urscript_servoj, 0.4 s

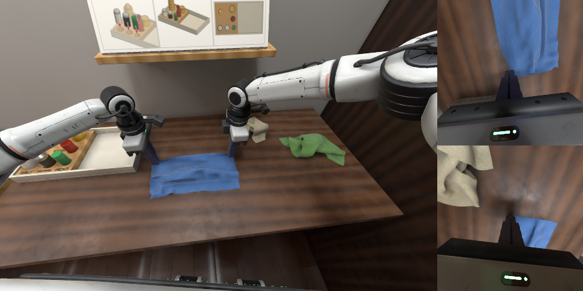R joints 101 4 -126 69 117 -60 134, 534 -25 824, 2 5 -100, -99 -16 -3, 2. L joints 63 49 -68 97 -106 90 -37, 482 259 824, 3 -4 -100, -99 -16 -2, 2. Torso joints 338. Base. Head 3 49. Camera 148 4 1304, 66 3 -75, 5 -100 0
servoj([1.7663, 0.0751, -2.1995, 1.1964, 2.0385, -1.0461, 2.3437]) # right
rq_move(251) # right
servoj([1.1016, 0.8635, -1.1844, 1.6970, -1.8527, 1.5734, -0.6386]) # left
rq_move(251) # left
set_torso([0.338])
set_base([0.000, 0.000, 0.0000])
set_head([0.0519, 0.8497])

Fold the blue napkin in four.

servoj([1.7757, 0.0835, -2.1941, 1.2090, 2.0380, -1.0474, 2.3472]) # right
rq_move(254) # right
servoj([1.1056, 0.8704, -1.1804, 1.7125, -1.8523, 1.5770, -0.6312]) # left
rq_move(254) # left
set_base([0.000, 0.000, -0.0003])
set_head([0.0504, 0.8475])
